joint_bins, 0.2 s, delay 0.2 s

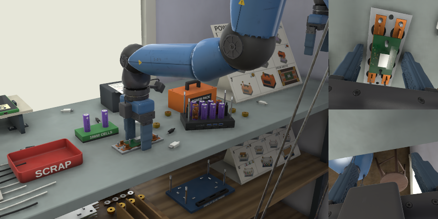R joints 40 2 113 0 -115 -40, 351 -443 189, 0 0 -100, 0 -100 0, 94. L joints 8 1 82 0 -83 83, 428 266 12, 0 0 -100, -100 -1 0, 66. Torso joints 830. Base. Camera -272 706 417, 75 -56 -36, -60 -80 0

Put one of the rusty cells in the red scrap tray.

128 128 128 128 128 128 255 128 126 139 128 119 128 180 128 128 128 128
